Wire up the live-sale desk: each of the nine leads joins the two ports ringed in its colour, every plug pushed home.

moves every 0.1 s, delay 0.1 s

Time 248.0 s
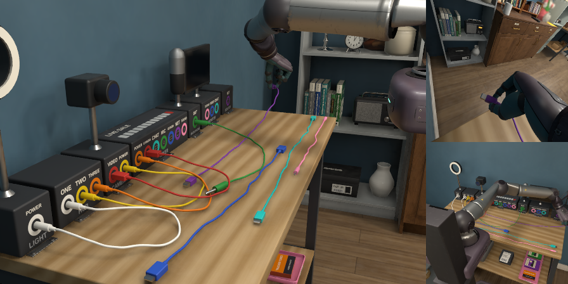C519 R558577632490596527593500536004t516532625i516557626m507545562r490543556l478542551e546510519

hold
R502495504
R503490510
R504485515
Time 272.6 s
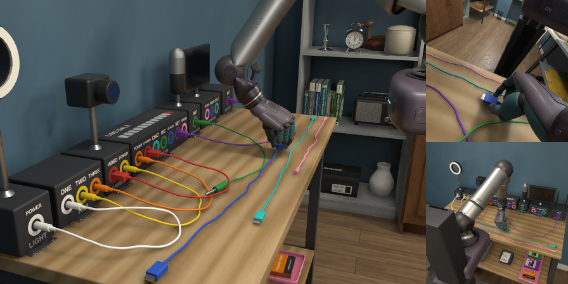C519 R548594525512596526591500458007t515531624i516561625m507544570r490540562l479539556e564473525

R511478523m500500497r500500497l500500498
R519483540
R526490554m500500497r500501497l500501498
R529493561
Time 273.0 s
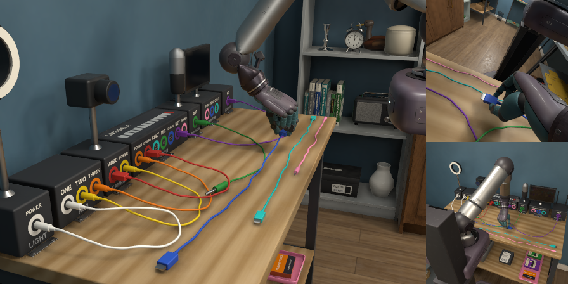C519 R552587533512596526591500458007t515531624i516561625m507544567r491540559l479540554e569468526

R530495563t502512497m500500497l500501498
R530495564501499500500
R527496559501493500500m500501498r499501499l500501499
R525497555500485500500t501514496i502488496
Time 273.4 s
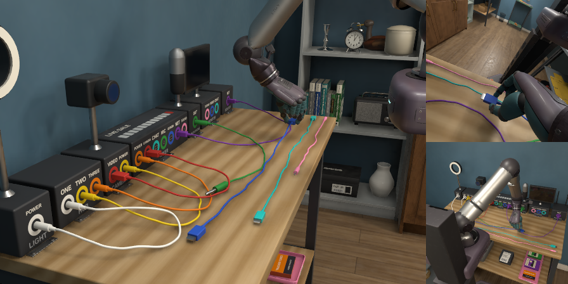C519 R562585554512596526591500458007t516531624i516561625m507544564r491541557l479541552e577467533

R523497556500475500500r499502499
R524497560500468500500t501516495i502485495
R525497564501464500500t502519494i503482493
R522498566501462500500t502521493i503480492
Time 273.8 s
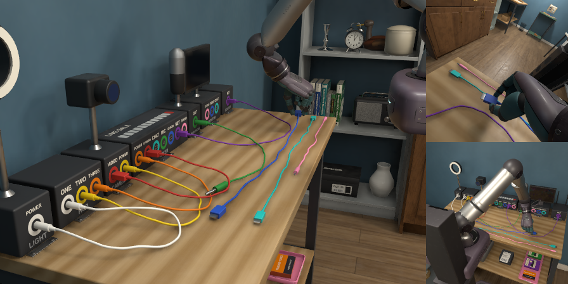C519 R569585574504596528599500485007t515531624i516560625m507545563r490543556l478542551e584465536

R511498565501462500500t502524492i504478491
R495498559501461500500t503526490i505475489
R471498540501461500500
R450499518501461500500
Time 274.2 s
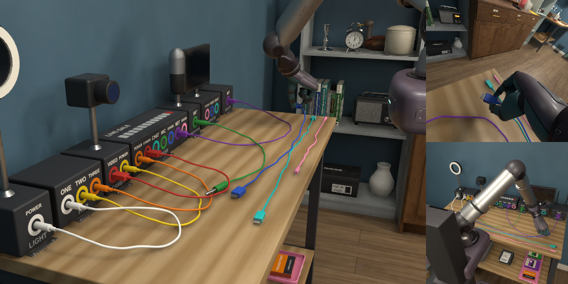C519 R571584595492596527596500529006t515532624i515560625m507545563r490543556l478542551e590464538

R436500499500461500500
R431501488500461500500
R432502483500461500500
R433503481501462501500
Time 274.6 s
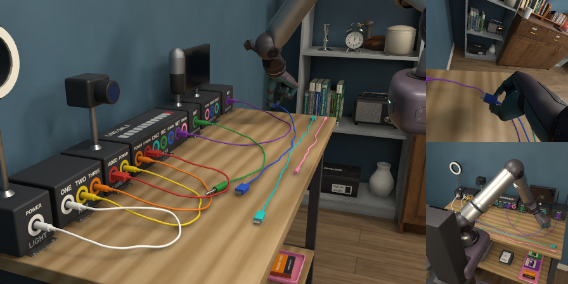C519 R551585596481596521574500568006t515532624i515560625m507545563r490543556l478542551e586465537

R439504481501465501500
R445505483500470501500
R451505487500479501500
R455505491
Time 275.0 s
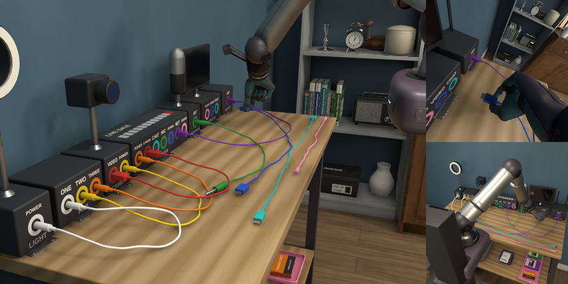C519 R530586590475596512542500591006t515532624i515561625m507545563r490543556l478542551e581466535

R463506495t502518494i504481493
R471505498t501510497i502489496l500500499
R483503500
Rt501511497
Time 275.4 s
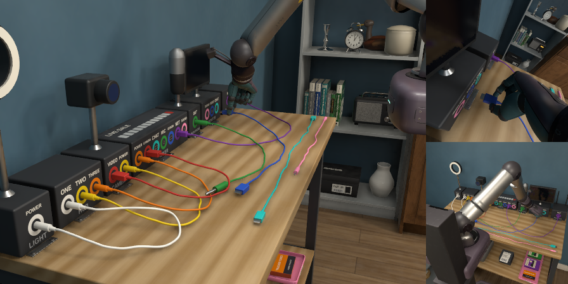C519 R518588589474596511537500593007t515531624i517561625m507545563r490543556l478542551e576471535

hold
hold
R498499501500503501500
R495499502500505501500
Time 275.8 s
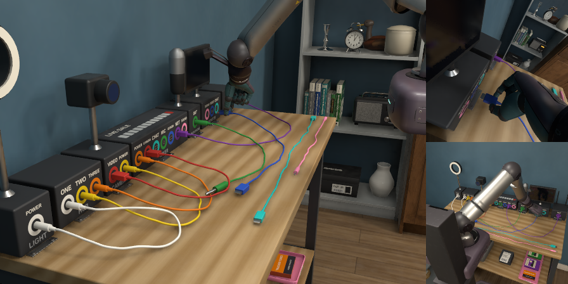C519 R516588589473596511537500593007t515531624i516561625m507545563r490543556l478542550e575472535

R492499502500506501500
R492499503
R493499502
R495499502500501500500
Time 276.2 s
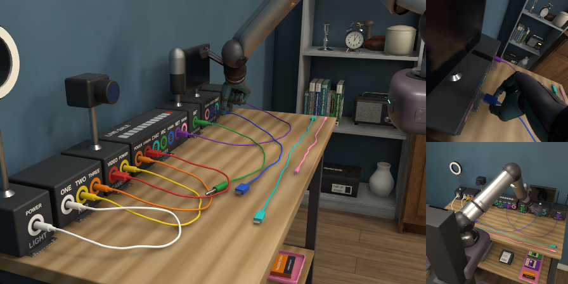C519 R514588590473596512542500591007t515531624i516561625m507545563r490543556l478542550e573474535

R495499501
R496499501
R496499500
R496499499
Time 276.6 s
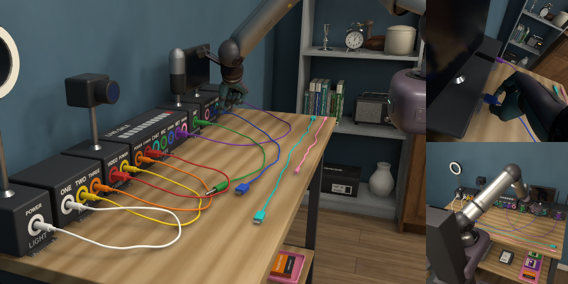C519 R512588590473596512542500591007t515531624i516561625m507545563r490543556l478542550e573475535

R495499499
R494499499t502513496i502487496l500500501
R495499499t503516495i503485495
Rt503518494i503482493
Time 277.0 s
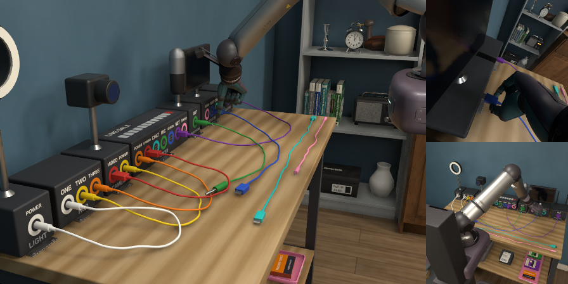C519 R511588590474596512543500590007t514531624i515561625m507545563r490543556l478542551e572476535

Rt504520493i504479492l501500500
Rt504522492i504476490
Rt505525491i505474489
Ri501473488
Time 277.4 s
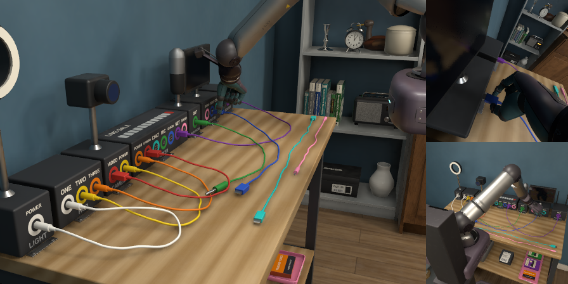C519 R511588590474596512543500590005t513533623i523561626m507545563r489543556l478542551e572476535

Rt507523491i499473487
Rt509526489i505472487
R498499500t509532486i507468484
R495499500501500500500
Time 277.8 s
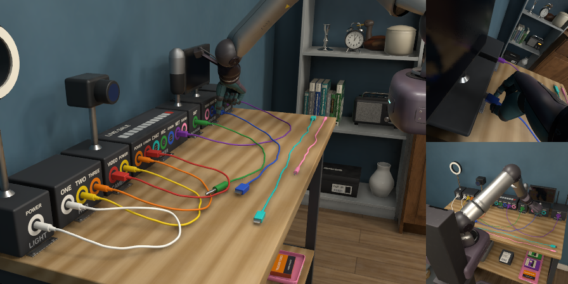C519 R510588590473596512543500590006t514532624i515561625m507545563r489543556l478542551e572476535

R493499500502500499500
R491500499503500499500t508533485
R490500500503499499500
R489500500503499500500
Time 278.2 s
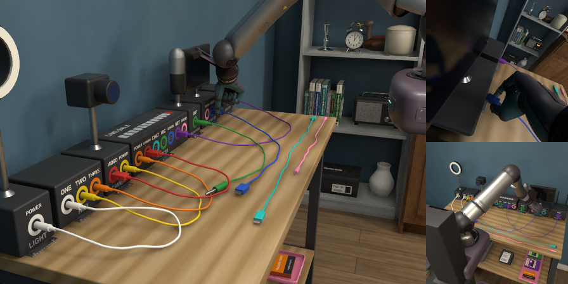C519 R509588590475596514543498590006t513532624i515561625m507545563r489543556l478542551e570477534

R488499499503499500500
R489499497t505531486
R490499498498499502500
R491499499494499504500
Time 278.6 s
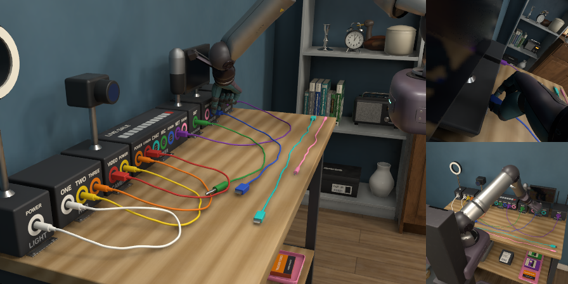C519 R507588590476596517543495590005t518534624i515562625m507545563r489543556l478542551e568479533

R495499500t502529487
R499499500
R500499499499499501500
R499499499
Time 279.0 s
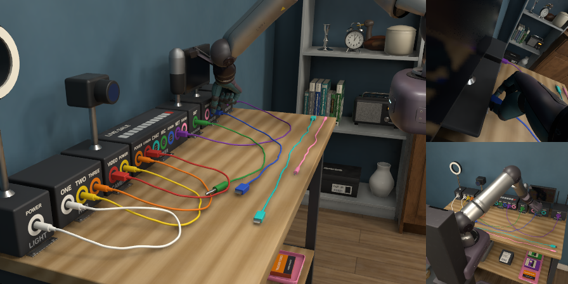C519 R507588591473596512543501590005t518534623i515563626m507545563r489543556l478542551e570478535

hold
hold
R500499498t500527488
R503499496t500525490i507468485
R510499494t499524490i506469485
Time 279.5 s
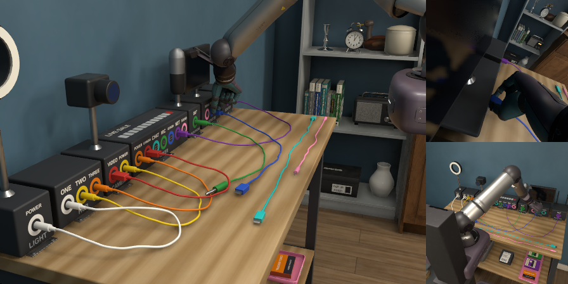C519 R507588590474596512543500590005t519534623i515562625m507545563r489543556l478542551e570478535

R516499492t499523491i506470486
R516499492t497523491i506471487
Rt498520492i505475489
Rt498513496i503482493
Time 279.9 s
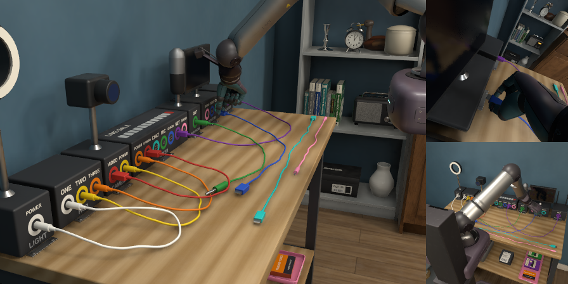C519 R511588588473596512543501590006t516533624i515561625m507545563r489543556l478542551e572475535

Rt499509497i502486495
Ri502487496
Rt501511497
R500499501500499500500t502511497
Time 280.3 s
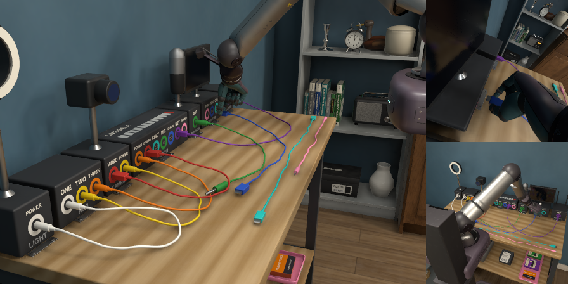C519 R512588588473596512543501590007t514531624i516561625m507545563r489543556l478542551e572475535

R499499503501498499500
R498499506502497499500
R497499506502497499500
R497499506
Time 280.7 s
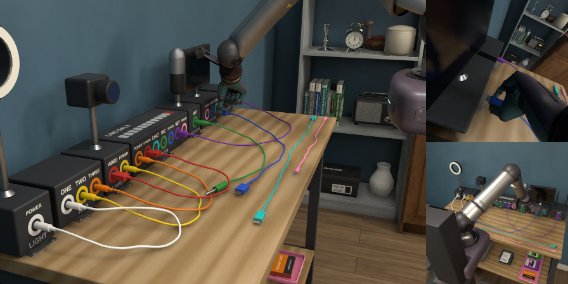C519 R511588590474596512540499591008t515530624i516560625m507545563r489543556l478542551e572475535

R497499504
R497499503501499500500
R497499502
R497500501
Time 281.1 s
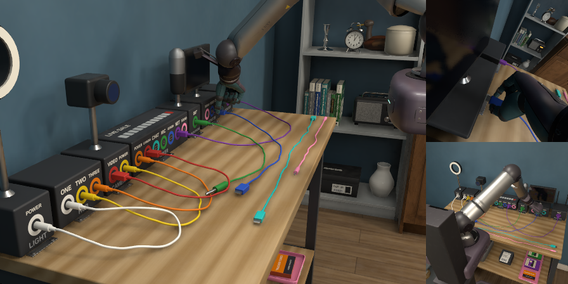C519 R510588591474596513539498592008t515530624i516560625m507545563r489543556l478542551e572476535

R497500501
R497500500
R496499500
R495499499
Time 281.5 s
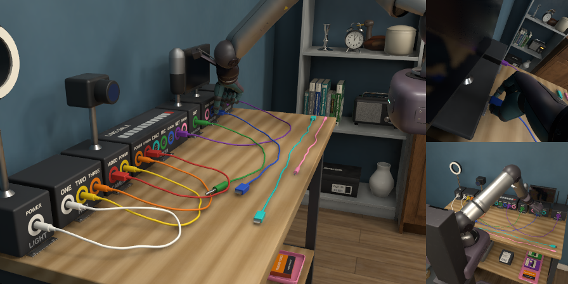C519 R509588592474596513539498592008t515530624i516560625m507545563r489543556l478542551e571477535

R494499498t502513497
R494500498t503516496i503484494
Rt503518495i503481493
Rt504520493i504478491
